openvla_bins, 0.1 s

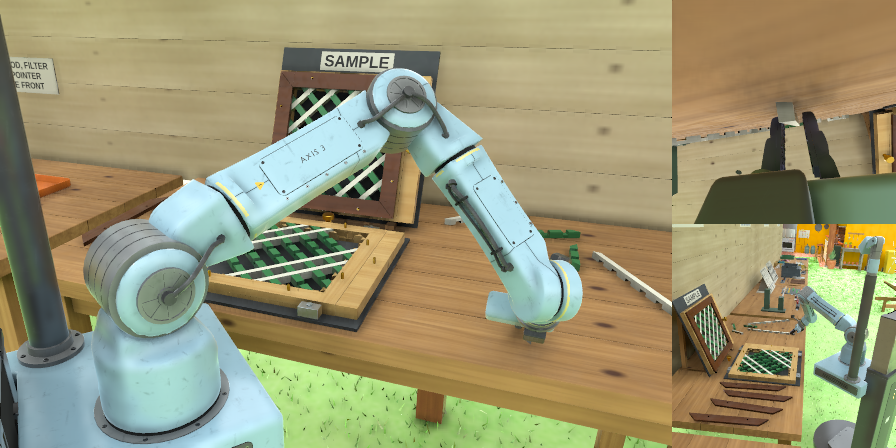R 337 172 920, 26 42 87, -93 -15 34, 19. Base. Camera 524, 0 -93 -37

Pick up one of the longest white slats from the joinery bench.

127 128 129 128 128 127 1 128 128 128
